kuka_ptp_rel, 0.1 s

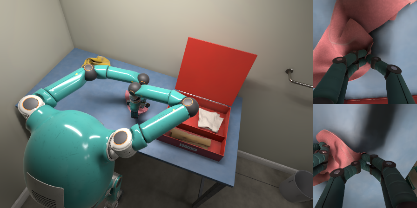R joints 117 72 -88 134 -80 77 69, 354 -157 59, -4 -1 -100, -96 -27 4, 0, tips 0 -5 144, 12 1 146, -12 -1 144. L joints 117 11 -82 62 -83 84 64, 474 -152 17, -3 0 -100, 98 -20 -3, 0, tips 0 11 146, 12 -4 147, -12 -3 147. Torso joints 416. Base. Camera -246 -440 1053, 59 16 -79, 35 -94 7

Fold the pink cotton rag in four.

R: PTP_REL {A1 0.35, A2 -0.01, A3 0.19, A4 0.12, A5 0.21, A6 0.35, A7 -0.25}
L: PTP_REL {A1 0.31, A2 0.28, A3 0.21, A4 0.33, A5 0.21, A6 0.29, A7 0.14}
